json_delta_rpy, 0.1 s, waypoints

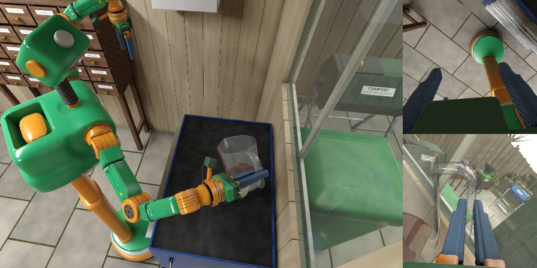R 393 -553 362, 97 -18 -15, -8 -86 51, 9. L 337 180 388, 0 0 -100, 0 -100 0, 80. Camera 64 -731 976, 35 50 -79, 81 -59 -1

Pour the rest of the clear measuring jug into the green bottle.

{"right": {"position": {"x": -6.3, "y": -61.1, "z": -36.6}, "rotation": {"roll": -7.5, "pitch": 1.1, "yaw": -8.5}, "grip": 0.00}, "left": {"position": {"x": -0.1, "y": 0.2, "z": 0.0}}}
